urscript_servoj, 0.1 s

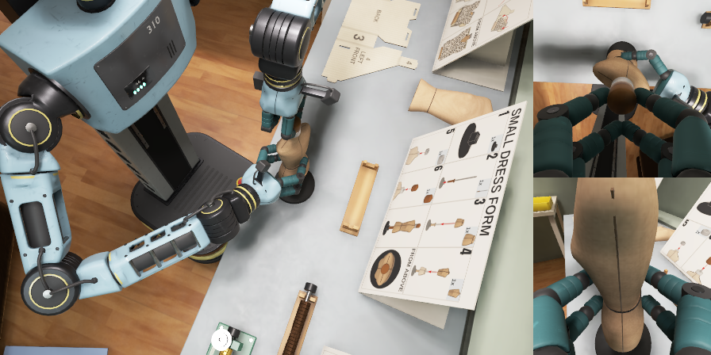R joints 42 47 -68 114 -75 26 -143, 418 45 152, 14 94 -30, 99 -15 0, 36, tips 18 -28 131, 19 24 131, -19 28 131, -19 -28 131. L joints 115 27 -92 104 -67 93 2, 400 46 299, 1 0 -100, 26 -97 0, 20, tips 19 18 130, 19 -18 131, -19 -5 125, -19 5 125. Torso joints 656. Base. Camera 625 -276 961, -26 29 -92, 82 57 -6
servoj([0.7365, 0.8147, -1.1809, 1.9907, -1.3063, 0.4488, -2.4933]) # right
rq_move(172) # right
set_thumb([0.018, -0.028, 0.131]) # right
set_index([0.019, 0.024, 0.131]) # right
set_middle([-0.019, 0.028, 0.131]) # right
set_ring([-0.019, -0.028, 0.131]) # right
servoj([2.0039, 0.4708, -1.6098, 1.8142, -1.1672, 1.6301, 0.0420]) # left
rq_move(209) # left
set_thumb([0.019, 0.018, 0.130]) # left
set_index([0.019, -0.018, 0.131]) # left
set_middle([-0.019, -0.005, 0.125]) # left
set_ring([-0.019, 0.005, 0.125]) # left
set_torso([0.656])
set_base([0.000, 0.000, 0.0000])

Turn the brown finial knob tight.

servoj([0.7359, 0.8140, -1.1794, 1.9889, -1.3034, 0.4498, -2.4954]) # right
rq_move(206) # right
set_thumb([0.018, -0.018, 0.128]) # right
set_index([0.018, 0.008, 0.126]) # right
set_middle([-0.019, 0.013, 0.127]) # right
set_ring([-0.020, -0.011, 0.126]) # right
servoj([1.9421, 0.5020, -1.5453, 1.8327, -1.2086, 1.6847, -0.5184]) # left
rq_move(242) # left
set_thumb([0.019, -0.013, 0.112]) # left
set_index([0.019, 0.028, 0.097]) # left
set_middle([-0.019, 0.024, 0.102]) # left
set_ring([-0.019, -0.024, 0.102]) # left
set_base([0.000, 0.000, -0.0001])
